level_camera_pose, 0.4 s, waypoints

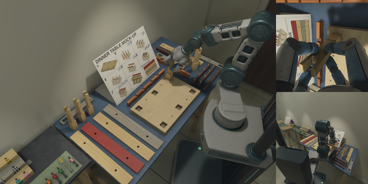R 193 913 981, -35 89 28, 5 31 -95, 25, tips 0 -22 156, 22 0 156, 0 21 156, -21 0 156. Base. Camera 1881, 0 76 65, 100 0 0
R548728495465589528505531405025t500500500i500500500m500500500r500500500 B500500500

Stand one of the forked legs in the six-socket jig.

R548731495465589528505531405010t500514493i476498487m500476486r524498487
